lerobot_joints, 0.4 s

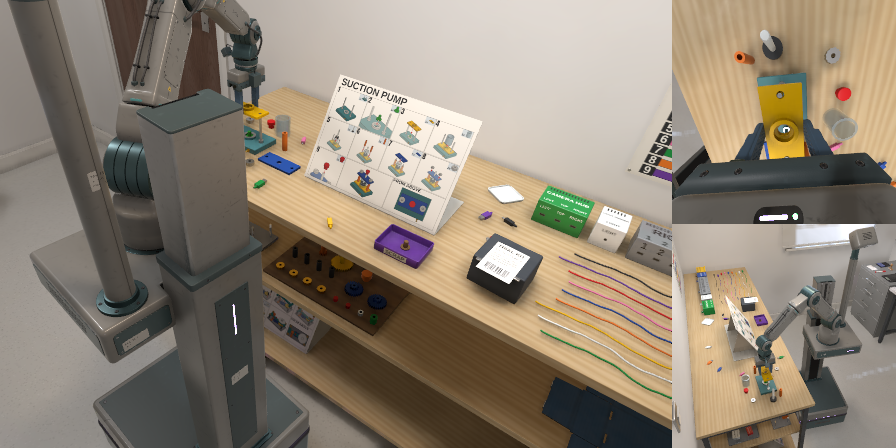R joints 58 37 -6 89 4 56 -70, 329 -492 121, -1 2 -100, 10 -100 -2, 53. Torso joints 503. Base. Camera -739 370 751, 49 -62 -62, -75 -66 7
{"j1.pos": 57.6, "j2.pos": 36.6, "j3.pos": -5.5, "j4.pos": 88.8, "j5.pos": 4.1, "j6.pos": 55.7, "j7.pos": -69.9, "grip.pos": 48, "t1.pos": 503.1, "forward.pos": 0.0, "left.pos": 0.0, "turn_left.pos": 0.0}

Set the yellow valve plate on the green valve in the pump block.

{"j1.pos": 57.9, "j2.pos": 41.1, "j3.pos": -5.1, "j4.pos": 90.7, "j5.pos": 4.6, "j6.pos": 49.3, "j7.pos": -70.3, "grip.pos": 39, "t1.pos": 503.1, "forward.pos": 0.0, "left.pos": 0.0, "turn_left.pos": 0.0}
